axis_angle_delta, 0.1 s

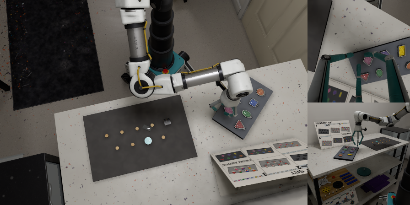R 545 -192 66, 1 0 -100, 65 76 1, 40, tips 0 -26 199, 23 13 199, -23 13 199. Base. Camera 544 -661 1242, -21 22 -95, 74 67 -1

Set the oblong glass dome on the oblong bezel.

position: -4.0 -5.8 0.1; rotation: -0.04 0.07 1.00 6.0; gripper: 4.0; thumb: 0.0 0.0 0.0; index: 0.1 0.0 0.0; middle: 0.0 0.0 0.0
base: 0.0 0.0 0.0
